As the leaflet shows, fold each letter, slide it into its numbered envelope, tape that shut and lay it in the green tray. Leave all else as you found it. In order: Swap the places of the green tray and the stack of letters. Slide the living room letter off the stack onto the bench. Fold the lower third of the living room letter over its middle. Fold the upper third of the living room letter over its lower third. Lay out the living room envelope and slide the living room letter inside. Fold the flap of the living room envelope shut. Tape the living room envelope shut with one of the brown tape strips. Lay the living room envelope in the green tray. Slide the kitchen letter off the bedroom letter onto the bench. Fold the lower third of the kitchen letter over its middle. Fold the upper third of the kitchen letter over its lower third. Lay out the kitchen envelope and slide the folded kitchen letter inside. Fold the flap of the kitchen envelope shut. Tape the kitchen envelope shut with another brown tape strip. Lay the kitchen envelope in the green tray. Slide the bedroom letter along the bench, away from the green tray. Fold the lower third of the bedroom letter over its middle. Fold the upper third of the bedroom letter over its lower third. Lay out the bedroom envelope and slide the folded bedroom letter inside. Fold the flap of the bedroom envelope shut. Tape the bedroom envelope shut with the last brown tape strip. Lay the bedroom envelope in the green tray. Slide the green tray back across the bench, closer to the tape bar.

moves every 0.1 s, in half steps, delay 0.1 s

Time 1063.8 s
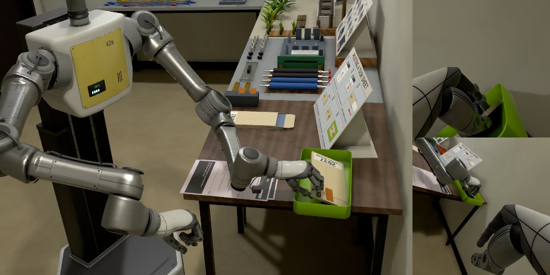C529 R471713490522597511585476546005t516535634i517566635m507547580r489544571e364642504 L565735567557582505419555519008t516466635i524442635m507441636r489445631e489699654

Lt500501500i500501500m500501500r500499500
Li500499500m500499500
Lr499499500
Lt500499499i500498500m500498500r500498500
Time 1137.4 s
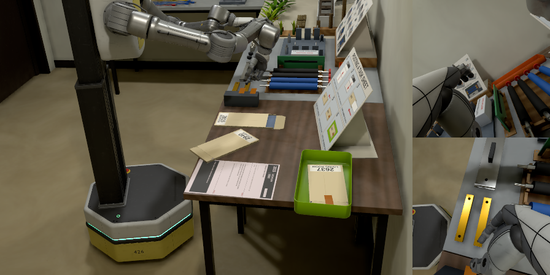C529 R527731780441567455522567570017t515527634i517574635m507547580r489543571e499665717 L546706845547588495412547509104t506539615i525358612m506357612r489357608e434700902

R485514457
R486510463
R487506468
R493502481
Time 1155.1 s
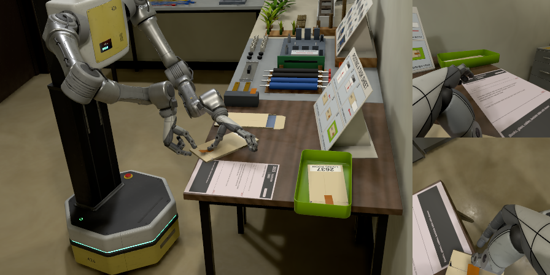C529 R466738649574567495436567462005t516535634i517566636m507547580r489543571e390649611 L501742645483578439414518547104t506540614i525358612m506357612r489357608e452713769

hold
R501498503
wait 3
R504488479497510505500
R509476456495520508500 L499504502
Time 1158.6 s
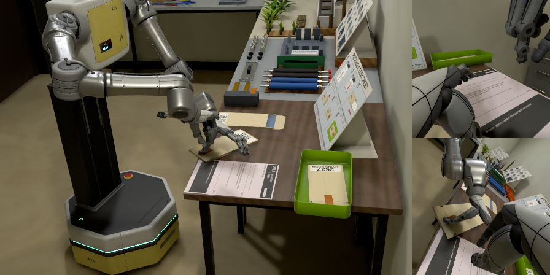C529 R482716623516599502549491587004t516535634i517566636m507547580r489543571e381644607 L493742639484578439413518547104t506540614i525358612m506357612r489357608e452712766

R510486492524546499500
R507488493522540500500
R504494498514524500500
R502496501506510499500
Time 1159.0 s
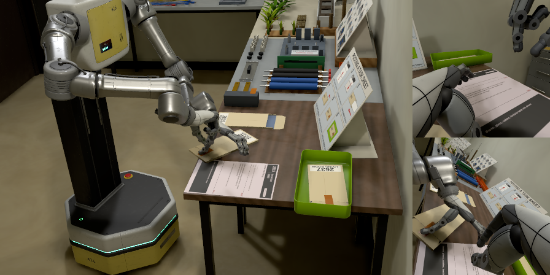C529 R484713621518597513574478564004t516535634i517566636m507547580r489543571e376643605 L493742639484578439413518547104t506539614i525358612m506357612r489357608e452712766

hold
hold
hold
hold
L501480503t500498502i500503504m500504504r500503503
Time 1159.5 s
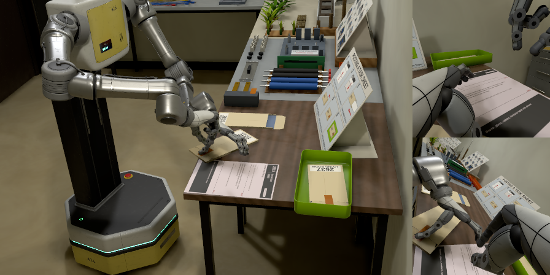C529 R485712621519597515576476560004t516535634i517566636m507547580r489543571e375643605 L493742639484578439413518547104t506539614i525358612m506357612r489357608e452712766

L498454506497500493500t501494504i500507507m500507507r500507507
R498498503 L486436515495500485500t501492507i500510509m500510509r500510509
L471438527498498477500t501490509i500511509m500511509r500511510
L459456535499498468500t501488508i500511509m500511509r500511509e476524530
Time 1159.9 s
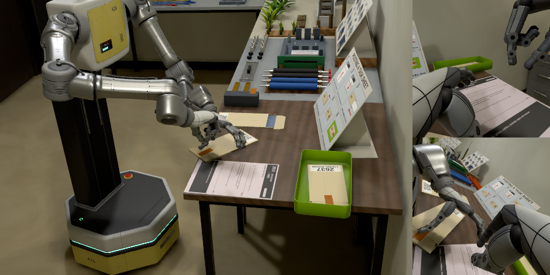C529 R485713621519597515576476560004t516535634i517566636m507547580r489543571e375643605 L492735641487578438414523546104t506534618i525365618m506364619r489363615e453713768

L453476541500498462500t501489506i500511509m500511509r500511508
L450490544501498461500t501491504i500511508m500511508r500511507
L449492543500498462500i500511507m500511507r500511507
L449492543500498462500t501497501i500511506m500511505r500511506e456530539
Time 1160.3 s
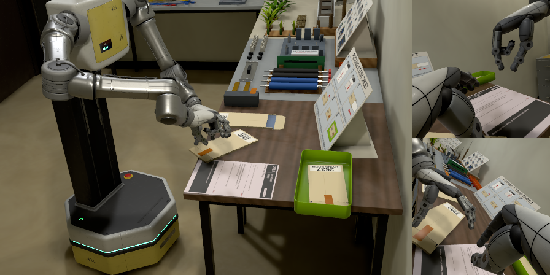C529 R484713621519597515576476560004t516535634i517566636m507547580r489543571e375643605 L483728650511578439423546544104t508519629i525380631m506380631r489379627e445720776

L450492544499498461500t501496501i500511504m500511503r500511504e461526539
L450494544499498461500t501494503i500511502m500511501r500511501e464522541
L450494544500498462500i500510500m500511500r500511500e468520539
L449496543500496462500t501494503i500509500m500511500r500510500e473516539
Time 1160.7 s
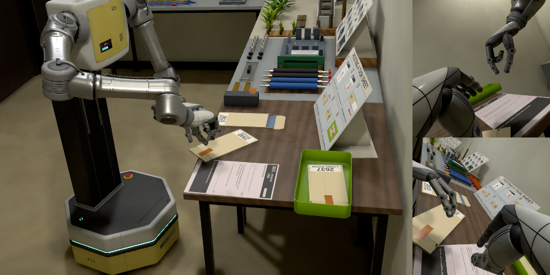C529 R484713621519597515576476560004t516535634i517566636m507547580r489543571e375643605 L474727658533572439438566543103t508514631i525395636m506394635r489394631e436725785

L452498543499496461500t501492502i500510500m500511500r500510500
L454506542496498462500t501490502i500510500m500511500r500511500
L457518541492498464500t502490501i500511500m500511500r500511500
L462530537484498466500t502490500i500511500m500510500r500511500
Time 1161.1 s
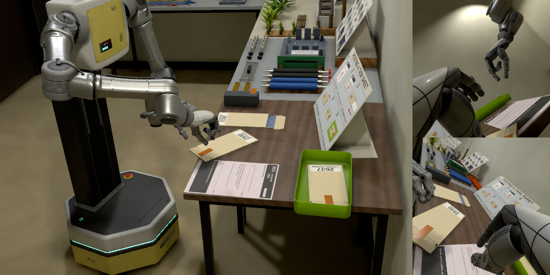C529 R484713621519597515576476560004t516535634i517566636m507547580r489543571e375643605 L466726666551561439454579541083t509505634i524406636m506406635r489405631e431729794

L469542535477498469500t502490500i500511500m500511500r500511500
L472552529475500472500t502490500i500511500m500511500r500511500
L478558524474502474500t502490500i500511500m500511500r500511500
L487560513472502473500t502489500i500505500m500505500r500505500
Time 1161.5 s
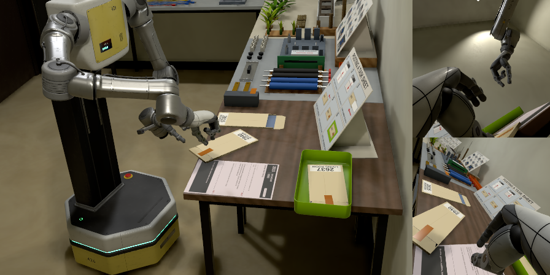C529 R484713621519597515576476560004t516535634i517566636m507547580r489543571e375643605 L458734673565535432475593526053t512491634i524421636m506422635r489421631e434728799

L501560503474500474500t502489500i500504500m500504500r500504500
L512554489478500479500t502489500
L520544480482500484500t502489500
L517524485490502489500t500498500i500503500m500501500
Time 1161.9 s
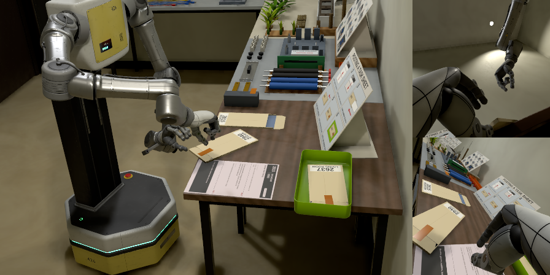C529 R484713621519597515576476560004t516535634i517566636m507547580r489543571e375643605 L459745673568511428492599508034t514478634i524427636m506427635r489427631e436726789

L506508494498500496500t500495499i500505499m500502499
Lt500499500i501500500m501500500
Li500499500
Lt500495500i500501500m500501500
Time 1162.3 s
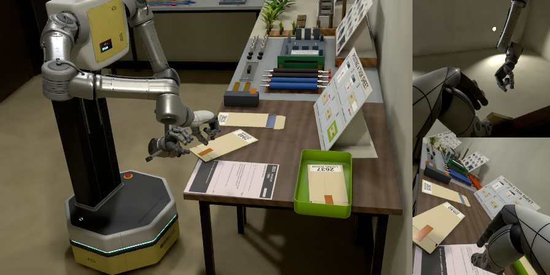C529 R485713621519597515576476560004t516535634i517566636m507547580r489543571e375643605 L461747671568506427496600505027t515473634i525430635m506429635r489427631e436725781

Lt500498500i500499500m500499500
L502498504
hold
hold
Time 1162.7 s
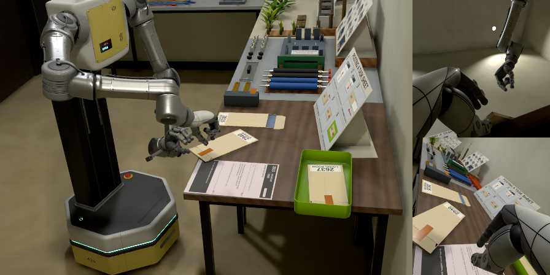C529 R484713621519597515576476560004t516535634i517566636m507547580r489543571e375643605 L461747671568507427495600505027t515471634i525428635m507427635r489427631e436725782

hold
hold
L509500494
L518500483
L521500478
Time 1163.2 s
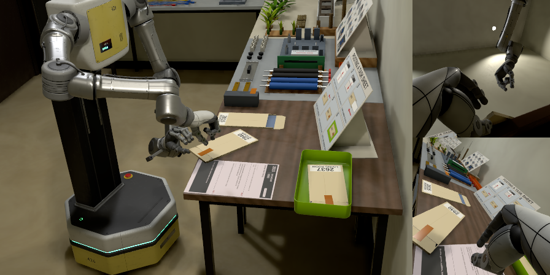C529 R484713621519597515576476560004t516535634i517566636m507547580r489543571e375643605 L462748671568507427495600505027t515471634i525428635m507427635r489427631e436725781

L523500479
L521500478
L520498480e514484464
L512498489e512488474
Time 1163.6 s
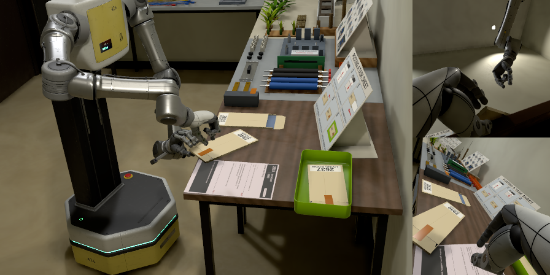C529 R484713621519597515576476560004t516535634i517566636m507547580r489543571e375643605 L466748666568506427496600505027t515471634i525428635m507427635r489427631e437722774

Le506494490
hold
hold
hold
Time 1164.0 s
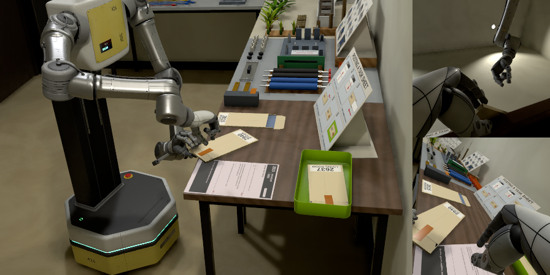C529 R485713621519597515576476560004t516535634i517566636m507547580r489543571e375643605 L468748664568507427495600505027t515471634i525428635m507427635r489427631e439721771

hold
Lt500498500i500504500m500503500r500503500
Lt501496500i500505500m500505500r500505500
Li500505500r500505500
Lt500497500i500505500m500505500r500505500
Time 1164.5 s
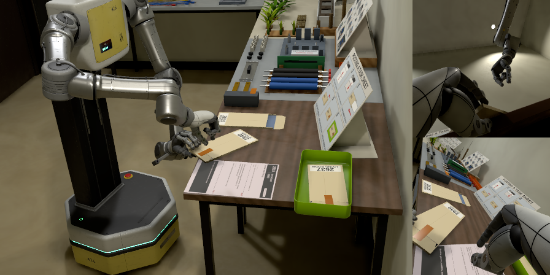C529 R484713621519597515576476560004t516535634i517566636m507547580r489543571e375643605 L468748664568507427495600505021t515469634i525432635m507431635r489431631e439721771

Lt500497500i500505500m500505500r500505500
Li500505500m500505500r499505500
Lt500497501i500506500m500505500r499505500
Lt500497501i500506500m500505500r500505500
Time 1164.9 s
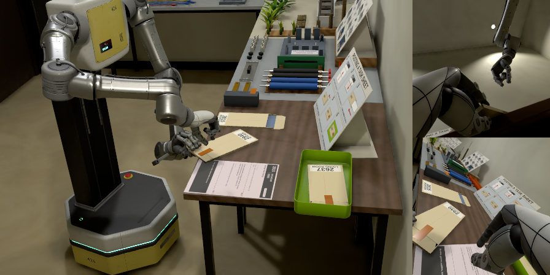C529 R484713621519597515576476560004t516535634i517566636m507547580r489543571e375643605 L468748664568507427495600505012t516465634i525437636m507437635r489437631e439721771

Lt501496500i500501500m500505500r500505500
Lt501494500m500505500r500506500
Lt500497499i499503499m500501499r500501499
Lt501493498i499506499m499502499r500503499
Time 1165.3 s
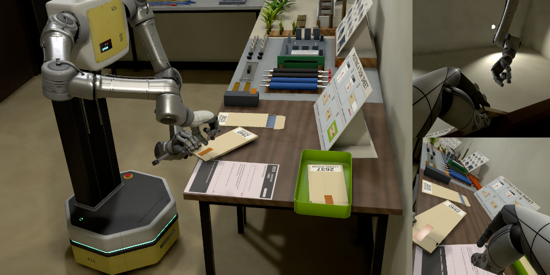C529 R484713621519597515576476560004t516535634i517566636m507547580r489543571e375643605 L468748664569507427496600505006t516462635i525439636m507440636r488440633e439721771

Lt501489496i499508497m499504497r500504498
Lt501486495i499508497r500504498
Lt501487496
Lt501487496m500505498
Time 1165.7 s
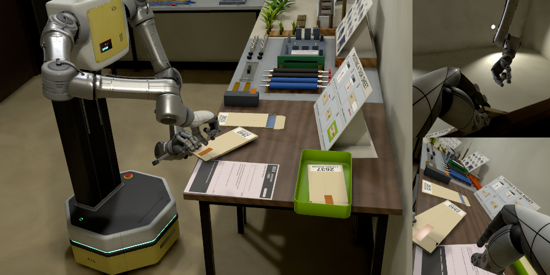C529 R484713621519597515576476560004t516535634i517566636m507547580r489543571e375643605 L468748664569507427496600505004t517461634i525442635m506441635r488441632e439721771

Lt501487496
Lt501487496r501503499
Lt501487496m500504498
Lt501487496
Lt500487496r500503499
Lt500487496
L499488502t500487496
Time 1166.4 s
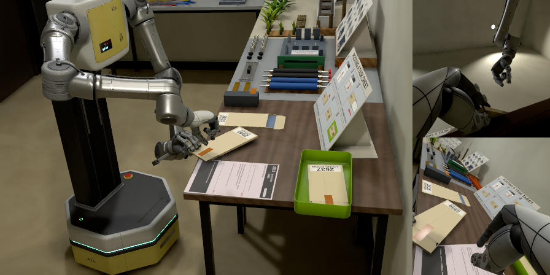C529 R484713621519597515576476560004t516535634i517566636m507547580r489543571e375643605 L468748664568507427496600505004t517461634i525442635m507441635r489440632e439721771

L499468502t500487496
L501448503501500503500t500487496i498508497
L502432501504500505500t500487496
L505420496511500512500t500487496
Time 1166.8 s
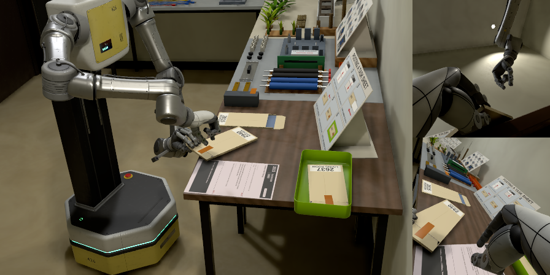C529 R484713621519597515576476560004t516535634i517566636m507547580r489543571e375643605 L468744664569507428495600505003t517461634i525442636m507441635r489441631e442721776

L510408492519500519500t500487496
L511400490525502523500t500487496
L512394489527502524500t500488496
L512396489526500526500t500488496
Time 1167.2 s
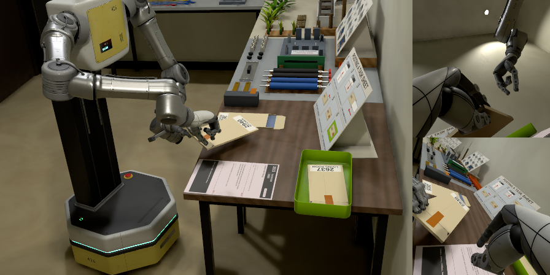C529 R484713621519597515576476560004t516535634i517566636m507547580r489543571e375643605 L470726662566527430482596519003t517461634i525441636m507441635r489441631e446722786

L512396489526500526500t500488496e462510481
L512406489524500525500t500488496e470502465
L511422490520500520500t500488496
L506450494513500513500t500488496
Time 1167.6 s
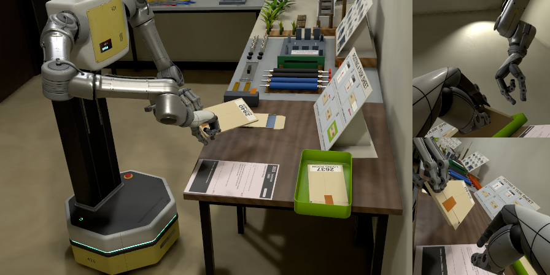C529 R484712621519597515576476560004t516535634i517566636m507547580r489543571e375643605 L473706659558552437464586538003t517461634i525441636m507441635r489441631e440724785

L501476498t500488496
L499492502t500488496
Lt500488496
Lt500488496
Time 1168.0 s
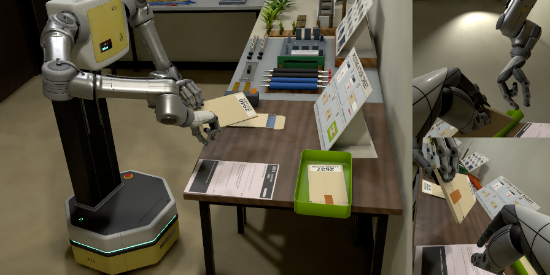C529 R485713621519597515576476560004t516535634i517566636m507547580r489543571e375643605 L473700658555559441460581543003t517461634i525441636m507441635r489441631e440723780

Lt500488496
Lt499488496
Lt499488496i498509497 B503496499
Lt499488496 B509490497
